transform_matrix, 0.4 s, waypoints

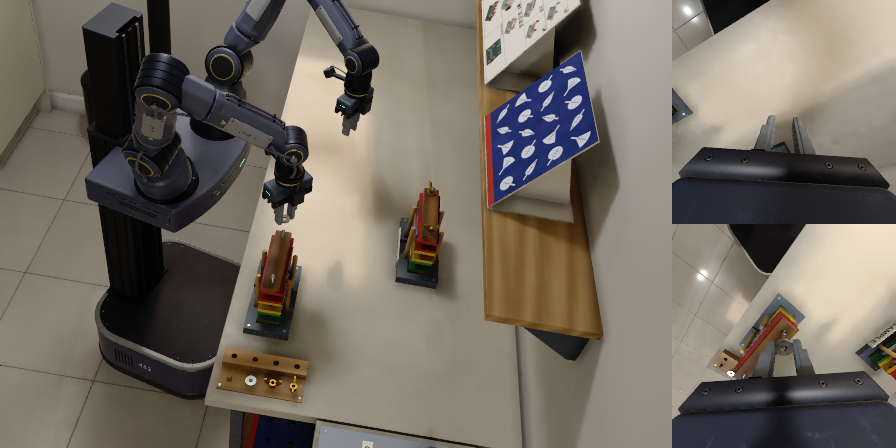R 410 -188 243, 0 0 -100, 50 86 0, 25. L 430 202 242, 0 0 -100, 26 96 0, 24. Base. Camera 822 -1353 1535, -16 67 -72, 92 36 13
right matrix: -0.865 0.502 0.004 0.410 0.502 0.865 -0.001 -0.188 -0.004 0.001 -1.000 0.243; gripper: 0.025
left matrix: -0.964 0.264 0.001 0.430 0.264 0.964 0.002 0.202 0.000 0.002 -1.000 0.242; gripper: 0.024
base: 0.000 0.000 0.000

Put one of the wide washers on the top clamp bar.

right matrix: -0.865 0.502 -0.005 0.411 0.502 0.865 0.003 -0.189 0.005 0.000 -1.000 0.212; gripper: 0.014
left matrix: -0.964 0.264 0.002 0.430 0.264 0.964 0.003 0.202 -0.001 0.004 -1.000 0.242
